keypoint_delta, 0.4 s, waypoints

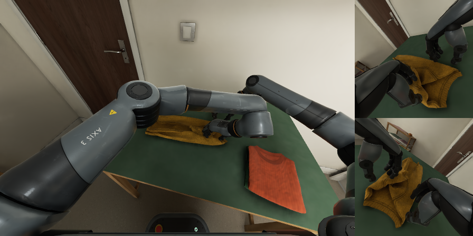R 236 464 447, -7 99 -10, -97 -4 23, 36, tips 17 21 123, 26 73 125, 6 73 125, -15 73 121. L 181 460 335, 4 99 11, 76 4 -65, 36, tips 17 -20 124, 26 -73 125, 6 -73 125, -15 -73 121. Base. Head 0 46. Camera 524, 0 72 70, 100 0 0

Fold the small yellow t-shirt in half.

R502515498507501501497500496t500500500i500499500m500500500r500500500 L517519494505499500495499502t500500500i500500500m500500500r500500500 B500500500 E499500
